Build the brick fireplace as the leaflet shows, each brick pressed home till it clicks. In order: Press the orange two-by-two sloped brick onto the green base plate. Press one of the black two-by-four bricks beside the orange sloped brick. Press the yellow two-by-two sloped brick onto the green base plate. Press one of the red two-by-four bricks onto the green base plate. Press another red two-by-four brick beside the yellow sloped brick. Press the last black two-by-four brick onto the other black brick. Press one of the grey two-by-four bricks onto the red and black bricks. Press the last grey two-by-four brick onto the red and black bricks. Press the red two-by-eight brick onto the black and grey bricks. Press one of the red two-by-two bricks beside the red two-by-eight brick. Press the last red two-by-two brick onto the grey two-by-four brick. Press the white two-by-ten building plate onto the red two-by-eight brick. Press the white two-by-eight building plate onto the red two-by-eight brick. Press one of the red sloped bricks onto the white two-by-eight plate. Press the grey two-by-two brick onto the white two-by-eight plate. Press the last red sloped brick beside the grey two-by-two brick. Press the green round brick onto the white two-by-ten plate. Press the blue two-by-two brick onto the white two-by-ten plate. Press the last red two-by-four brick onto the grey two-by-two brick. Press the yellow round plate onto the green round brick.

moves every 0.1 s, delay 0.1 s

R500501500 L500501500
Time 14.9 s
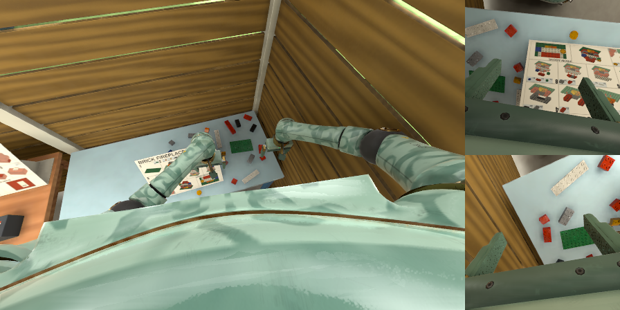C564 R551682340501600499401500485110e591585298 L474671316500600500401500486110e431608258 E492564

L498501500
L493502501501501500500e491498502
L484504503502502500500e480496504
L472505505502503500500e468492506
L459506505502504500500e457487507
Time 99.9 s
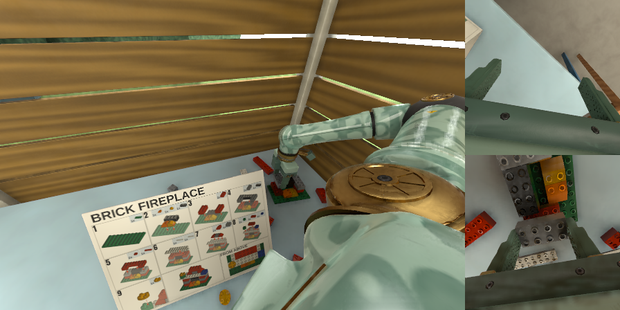C540 R547626358500600500517500401063e601537323 L403578218500600500433500425110e390538149 E452540

R498510500
R498519500499499500500
R500518500
R501512500
R501508500
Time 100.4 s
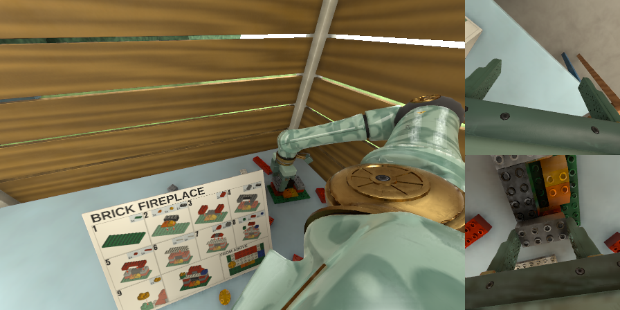C540 R547632358500600499518499402063e599539326 L403578218500600500433500425110e390538149 E452540

R500505500
R500504500
R500504500
hold
hold
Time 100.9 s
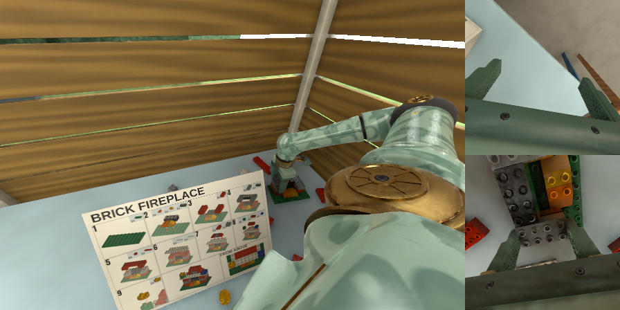C540 R547634359500600499518499402063e598539327 L403578219500600500433500425110e390538149 E452540

hold
R500505499
R500508499
R500511499
R500513500
R500511500
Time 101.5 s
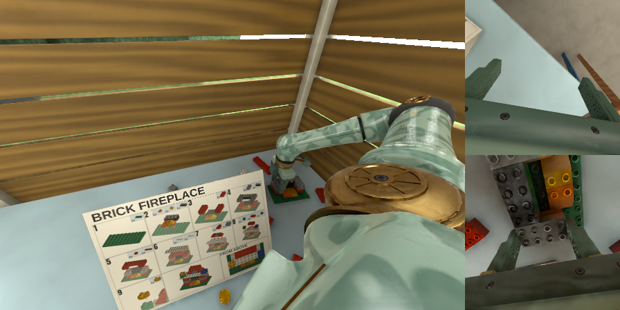C540 R547635359501600499518499402063e598540328 L403579219500600500433500425110e390538149 E452540

hold
R501510499
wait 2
R500509499
R500507500
R500506500
R500504499
R500503499
R500502500500500500510
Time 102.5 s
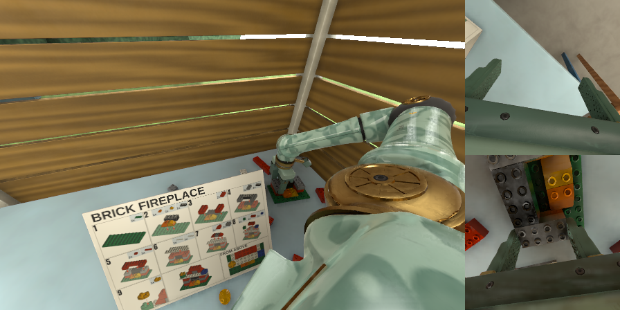C540 R547635359500600500518499402063e598539327 L403578219500600500433500425110e390538149 E452540

R500501500500500500508
hold
hold
hold
hold
R501488500500501500500
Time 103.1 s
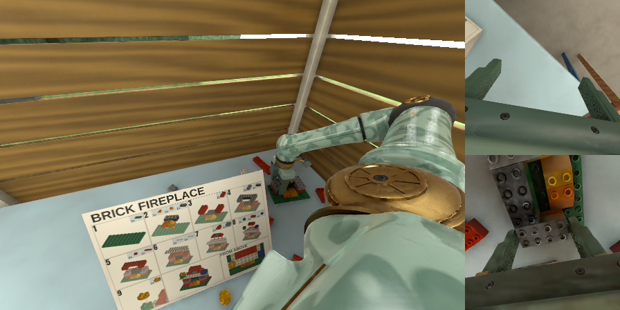C540 R547635358500600499518499402071e598539327 L403578218500600500433500425110e390538149 E452540

R500477502500503501500
R499478509501511501500
R497486517500519500500
R495493527499525500500
R494497533500529500477
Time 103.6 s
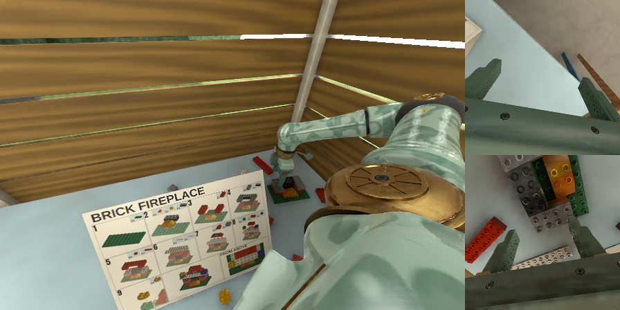C540 R546626364500600500497500400071e599538326 L403578219500600500433500425110e390538149 E452540

R494499534500531500500
R494501534500531500500
R494503535500531500500
R494504535500531500500
R494508532501529500500
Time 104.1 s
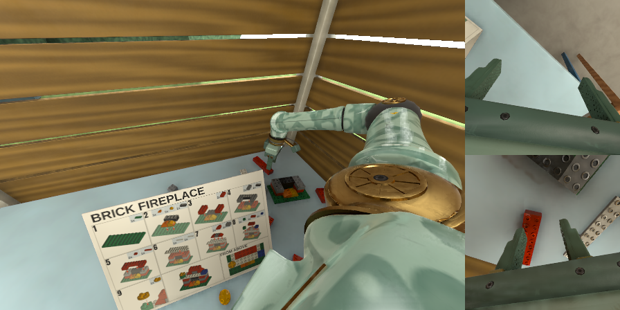C540 R543626383500600499442499419048e591543334 L403578218500600500433500425110e390538149 E452540

R495512527501527500500
R497516518500521500500
R499517509500514500500
R500511503501507500500
hold
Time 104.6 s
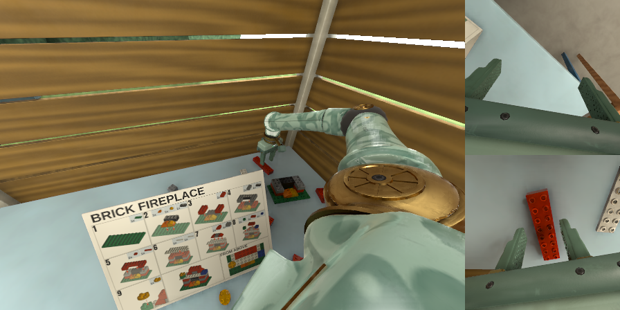C540 R541633393499600499415499448048e581549340 L403578218500600500433500425110e390538149 E452540

R501501499
hold
R500502501
R495504507
R491508512
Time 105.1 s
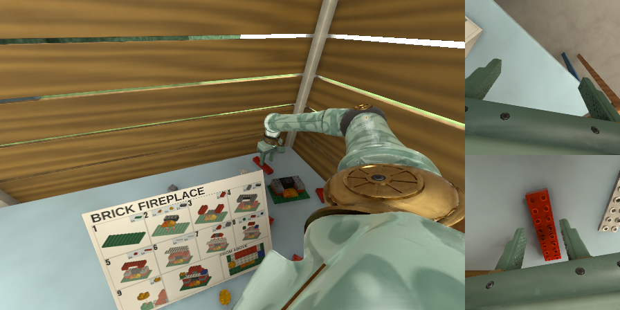C540 R540633395500600500415500448048e580550341 L403578219500600500433500425110e390538149 E452540

R492517509e484507508
R498523503
R500517501
R501510500
hold
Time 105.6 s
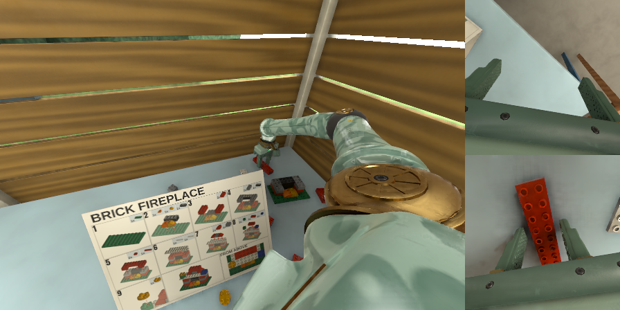C540 R538641397500600500415500448048e574553343 L403578218500600500433500425110e390538149 E452540

hold
R500501499500500500460
R500501499500500500460
R500501500500500500460
R501500500500500500490
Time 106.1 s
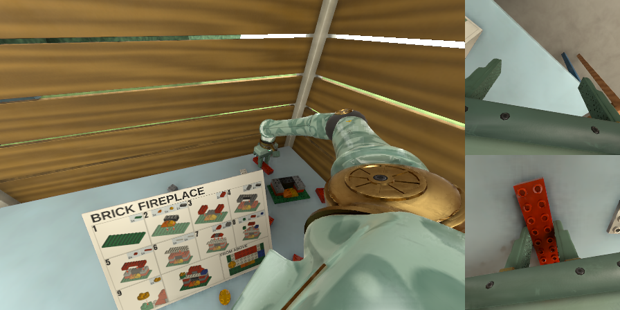C540 R538641397500600500415500448031e574554343 L403578218500600500433500425110e390538149 E452540

R500500500500500500490
R500501500500500500490
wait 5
R501488499500493500500
R502474497500485500500
R506464490500478500500
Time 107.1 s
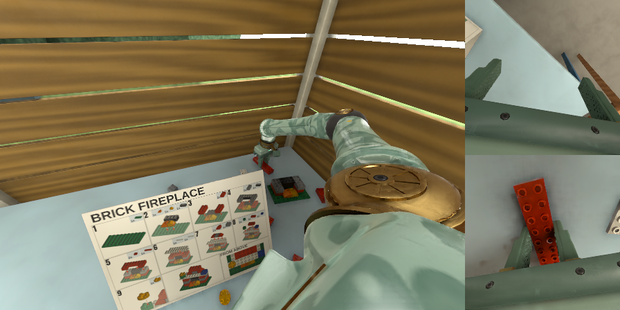C540 R538639397500600500417500444031e575553343 L403578218500600500433500425110e390538148 E452540

R511462483500471499500
R517468473500467499500
R522478464500466500500
R526489459500466500500
R528497456499466500500e532482469
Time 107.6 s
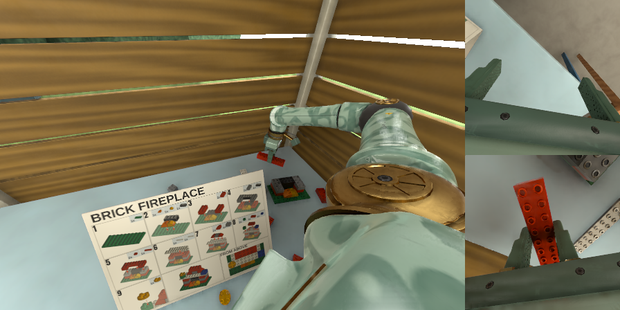C540 R546621384500600501463501407031e594541331 L403578218500600500433500425110e390538149 E452540

R526503457499467500500e528485469
R523506462499470500500e522489473
R517512473499478500500
R510516484499486500500
R504512493500493500500
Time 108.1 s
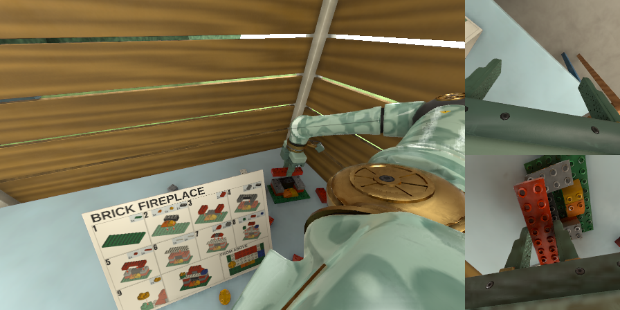C540 R558623366500600500512500401031e603536320 L403578219500600500433500425110e390538149 E452540

hold
hold
hold
R500505501
R500509501499500500500
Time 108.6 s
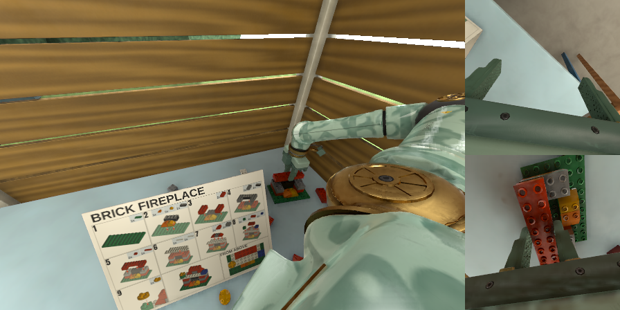C540 R559626364500600500518500402031e604536320 L403578218500600500433500425110e390538149 E452540

R500508500
R500506500
R500504500
R500503500
hold
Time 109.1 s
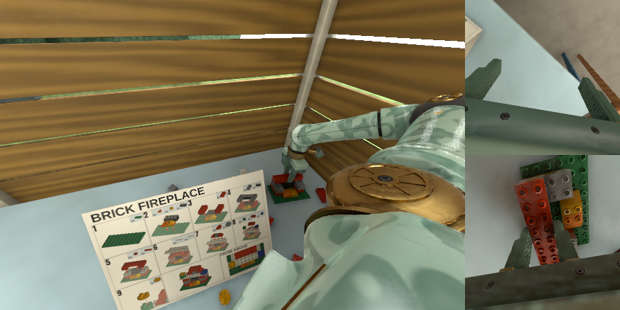C540 R559629365500600499518499402031e603536321 L403578218500600500433500425110e390538149 E452540

hold
R500505500
R500509500
R500512500
R500514500
R500514500
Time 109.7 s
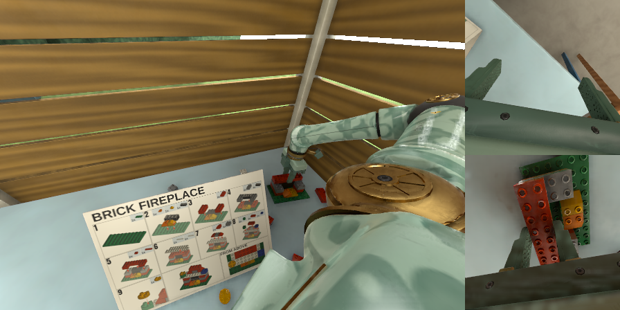C540 R559630365500600500518500402032e602537322 L403579219500600500433500425110e390538149 E452540

R501512500
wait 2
R501508500
R501507500
R500505500
R500504500
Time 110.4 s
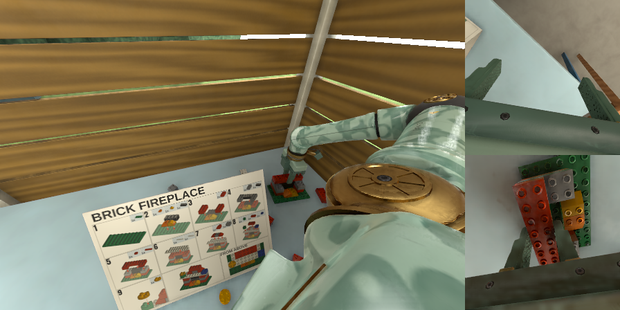C540 R559631365500600500518500402031e602537322 L403578219500600500433500425110e390538149 E452540

R501503500
R501502500500500500513
hold
hold
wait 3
R500496500
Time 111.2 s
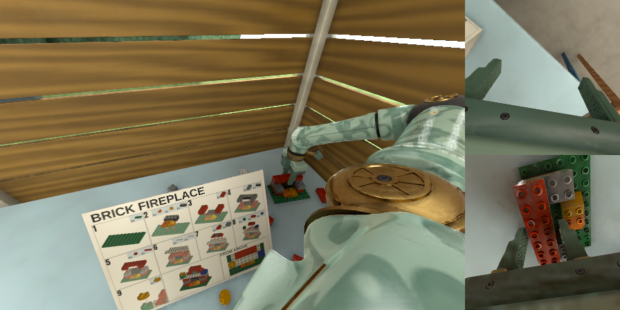C540 R559631365500600500518500402044e602537322 L403578218500600500433500425110e390538149 E452540

R500492500
R500491499
R500491499
R500491500
R500492500
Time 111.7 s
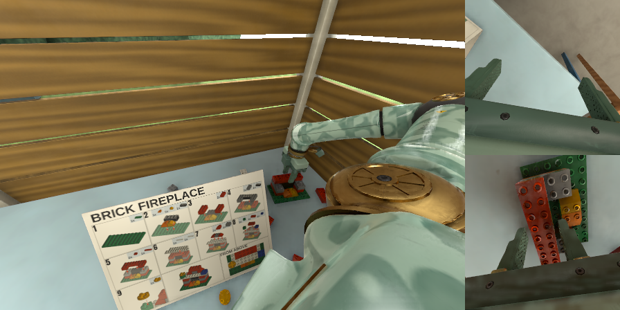C540 R559627364500600500518500402044e603535320 L403578218500600500433500425110e390538149 E452540

R500495500
hold
hold
hold
R500501500500500500464
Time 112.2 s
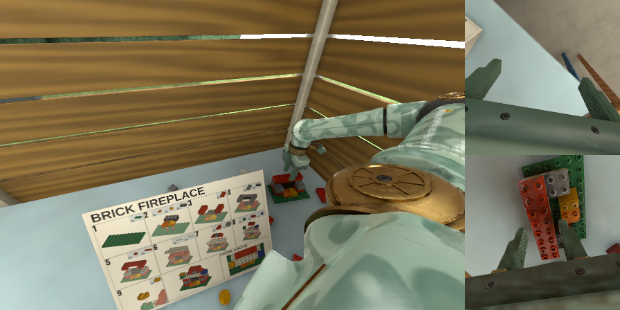C540 R559624365500600500518500402044e604535320 L403578218500600500433500425110e390538149 E452540

hold
hold
hold
R501503499
R500505499
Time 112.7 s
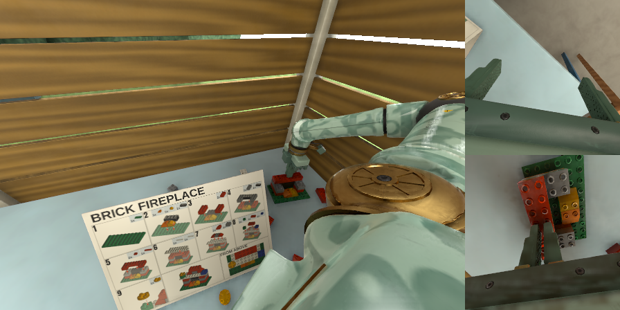C540 R559624365500600500518500402006e604535320 L403578218500600500433500425110e390538149 E452540

R500507500
R500509500e499505502
R501513500
R501517500
R501521500
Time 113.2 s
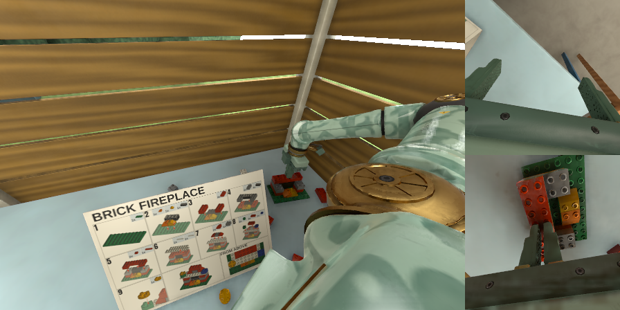C540 R559625365500600500518500402006e604536321 L403579219500600500433500425110e390538150 E452540

R501525500
R501501503
R501501503500500500500
hold
hold
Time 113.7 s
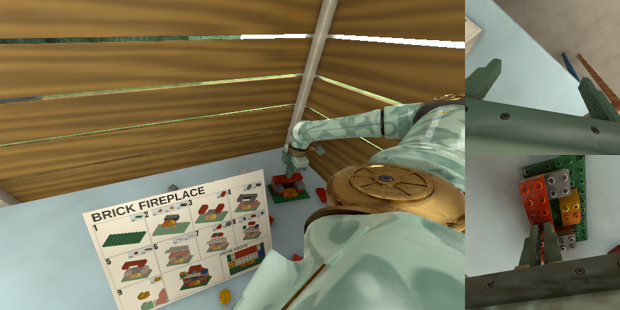C540 R559626365500600500518500402006e603536320 L403578218500600500433500425110e390538148 E452540

hold
R500490499
R500479500500500501540
R500477499500500501540
R500481499500500500522
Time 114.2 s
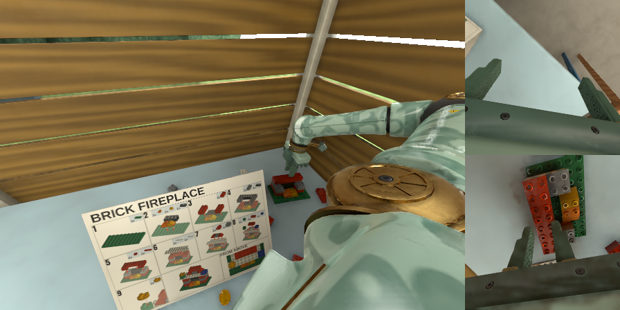C540 R559620365499600500518500402041e604535318 L403578218500600500433500425110e390538149 E452540

R500490500
R500497500
hold
hold
B501503496
B504513487
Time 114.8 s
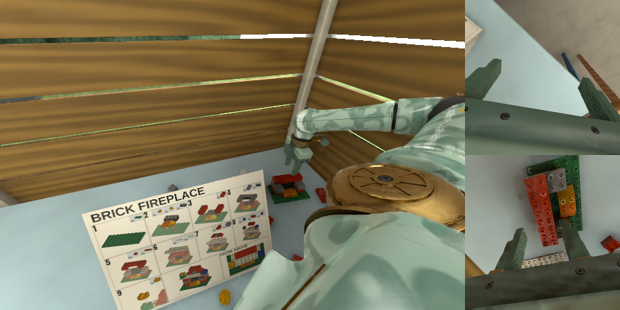C540 R559616365500600500518500402048e605533317 L403578218500600500433500425110e390538149 E452540

B507527473
B511541460
B515550451
B517555446
B517555444
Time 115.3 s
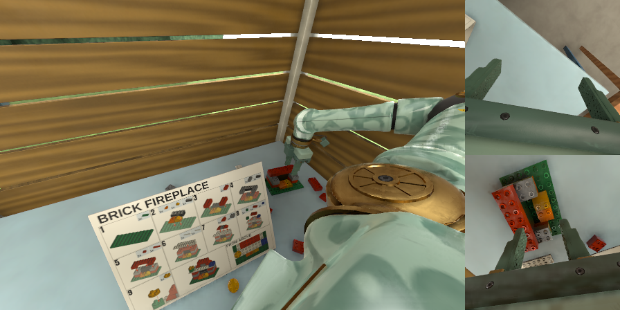C540 R558616365499600500518500402048e605533317 L403578219500600500433500425110e390538149 E452540

B516552447
B514546454
B511536465
R501502501 B507523477
hold
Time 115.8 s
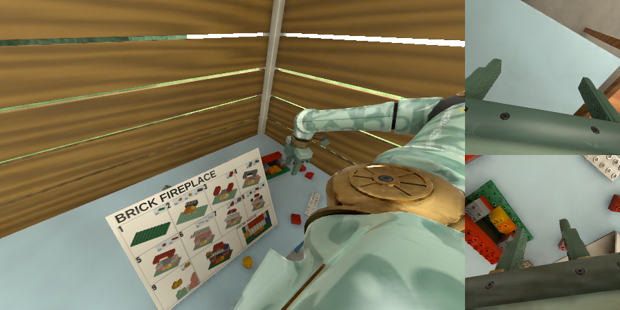C540 R559615365500600500518500402048e606533316 L403578219500600500433500425110e389538149 E452540

hold
hold
hold
hold
hold
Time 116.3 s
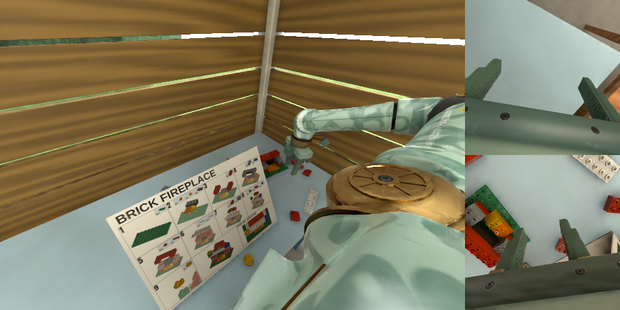C540 R559616365500600500518500402048e605533317 L403578218500600500433500425110e390538149 E452540

hold
R500502484500503500500
R500502467500506500500
R501503456500509500500
R501506451499510500500e511489477
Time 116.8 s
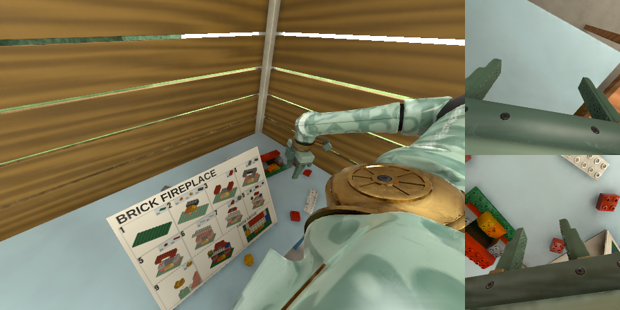C540 R559616358500600500513500401048e607531313 L403578218500600500433500425110e390538149 E452540

R500511450499510500500e509492479
R499515452500510500500e506494483
R499523457500510500500e503499492
R500529464499510500500e502504500
R500529478499507501500e499509507
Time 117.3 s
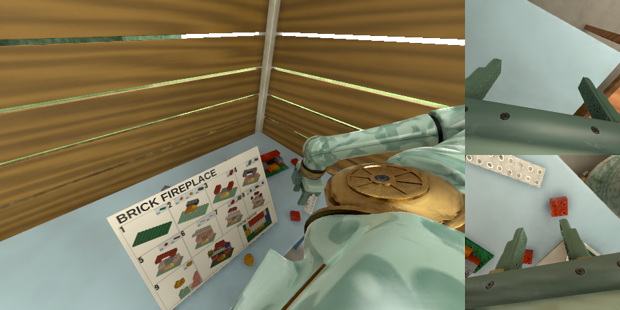C540 R559624331500600501492501400048e611528305 L403578219500600500433500425110e390538149 E452540

R500525490499504500500e497510511
R500515497499502500500
R500505500500501500500
hold
hold
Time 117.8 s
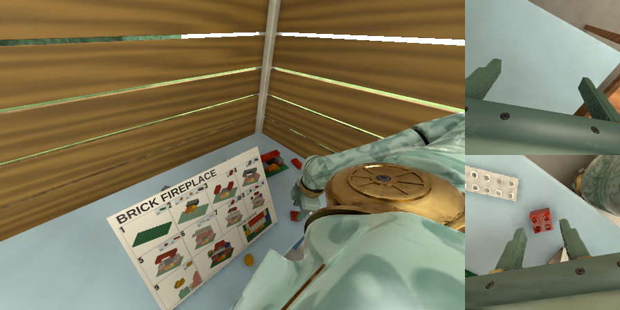C540 R559633327500600500486500401048e610531308 L403578218500600500433500425110e390538149 E452540

R500508501
R500516501
R500518501
R500516501
R500512500
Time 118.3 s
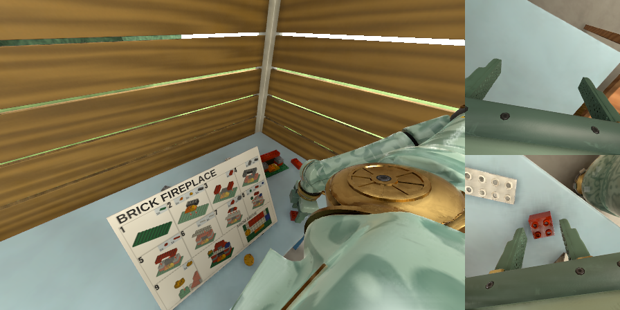C540 R559638327500600500486500401048e609533311 L403578218500600500433500425110e390538149 E452540

R501507500
hold
R500502500
R500501500500501500460
R500501500500501500460
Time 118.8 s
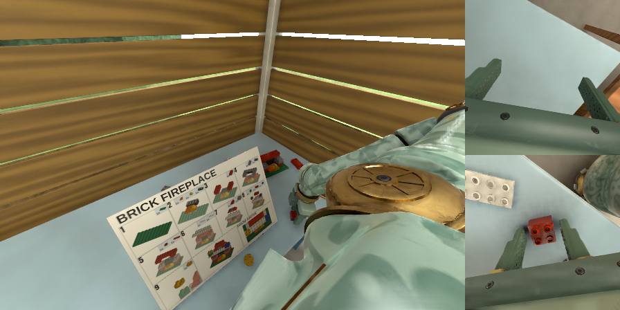C540 R559641327500600500486500401048e608535314 L403578218500600500433500425110e390538149 E452540

R500501500500500500463
hold
hold
hold
R500489500500492500500
R500477502500484500500e508488484
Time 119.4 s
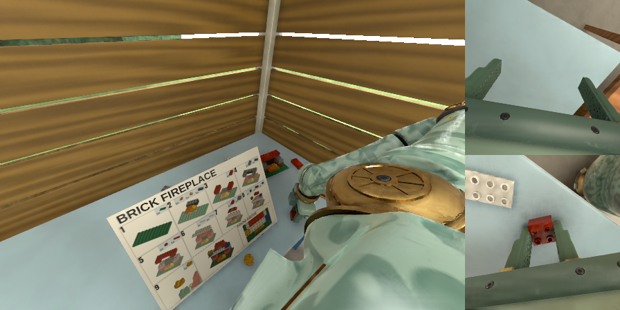C540 R558640327500600500487500401031e608535314 L403578218500600500433500425110e390538149 E452540

R498469506500477500500e507486483
R496467512500471500500e504486487
R493468520500467500500e500489495
R491473527500466500500e497497503
R489479533501466500500e495502510
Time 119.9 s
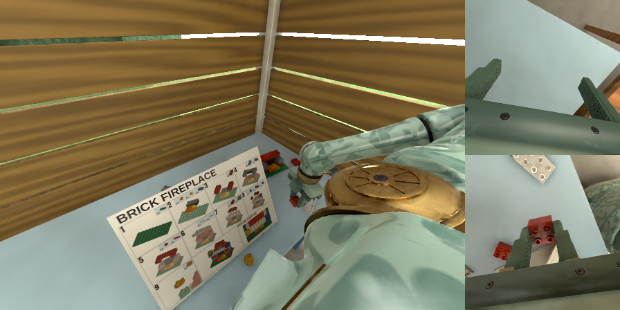C540 R556622336500600499543499409031e610528308 L403578218500600500433500425110e390538149 E452540

R487484536501466500500e493507516
R486490538500467500500e491511521
R487494539500466500500e488513523
R487498539501466500500e487514523
R486500540501467500500
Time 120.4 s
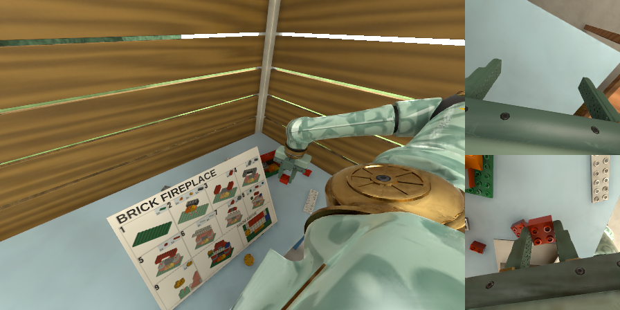C540 R548616356500600499588500453031e604534319 L403578218500600500433500425110e390538149 E452540

R486500540501467500500
R486501539501466500500
R486501540501466500500
R487502540501467500500
R488504537502469500500
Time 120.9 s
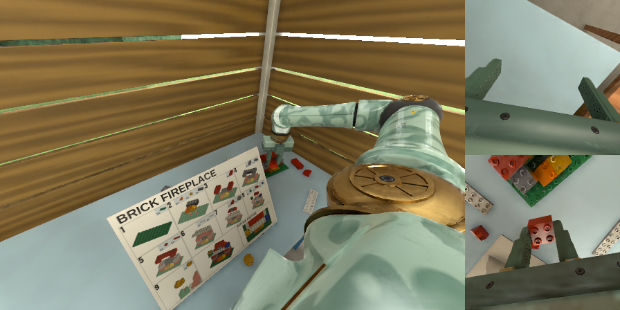C540 R541616376500600499600500508031e595540330 L403579219500600500433500425110e390538149 E452540

R490506532502472500500
R493511522501479500500
R496514512501486500500
R499511505501493500500
hold
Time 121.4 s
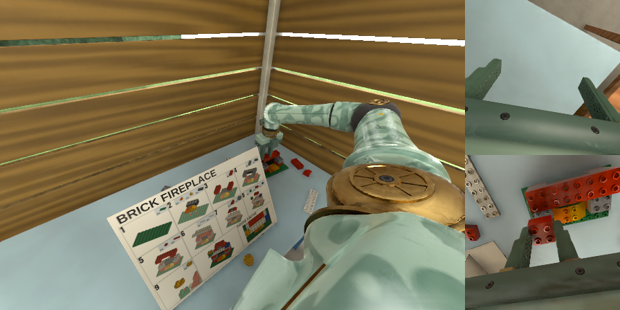C540 R537621389500600500588500547031e585545338 L403578218500600500433500425110e390538149 E452540

hold
hold
R502509500
R503517499
R502517500
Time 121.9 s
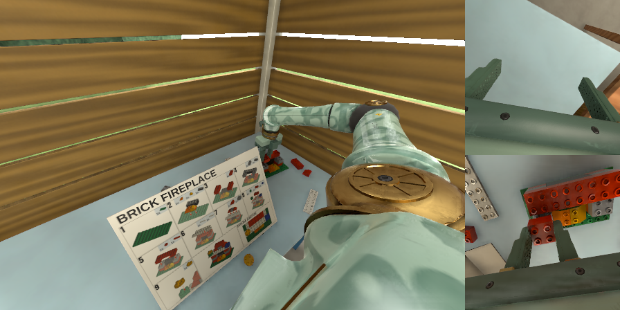C540 R537625389500600500588500547031e584546339 L403579219500600500433500425110e390538149 E452540

R500512501
R499507501
R500505500
R500504500
R500504500
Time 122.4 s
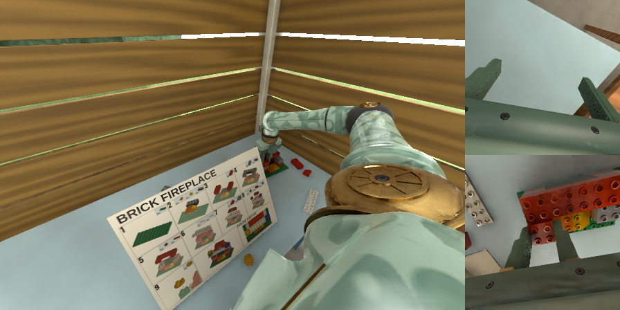C540 R537629389500600500588500547031e583547339 L403578219500600500433500425110e390538149 E452540

hold
hold
hold
R501504500500501499500
R501507500
R501509500
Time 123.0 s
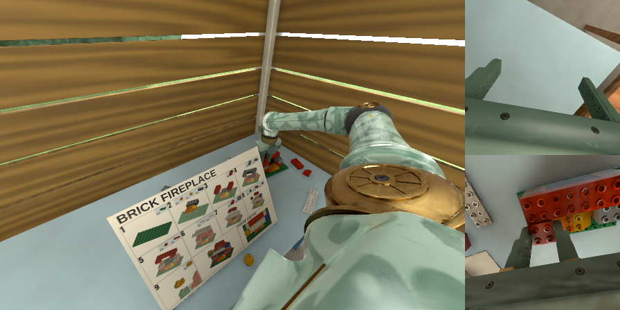C540 R537629389500600500589500546031e582548340 L403579219500600500433500425110e390538149 E452540

R501511500
hold
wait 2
R501508500
R501506500
R501505500
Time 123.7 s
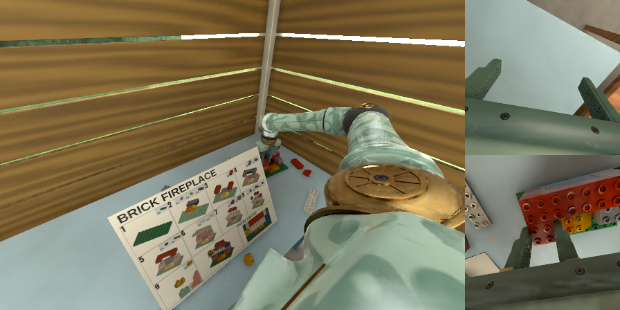C540 R537630390501600500589500546031e582548340 L403579219500600500433500425110e390538149 E452540

R501504500
R501502500
R501501500500500500510
R500501499500500500507
R500501499
hold
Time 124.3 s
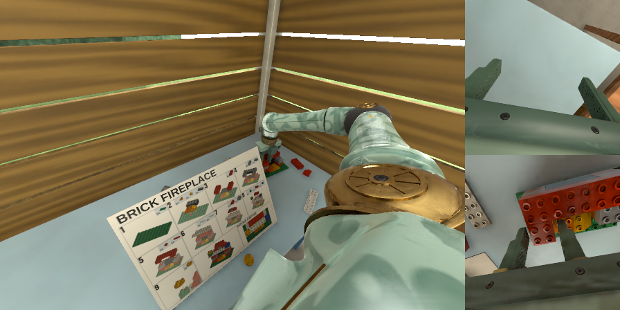C540 R537630389501600500589500546038e582548340 L403578219500600500433500425110e390538149 E452540

hold
hold
R500488499500501500500
R499477497499503500500
R498478485498510500500
R497486472496518499500
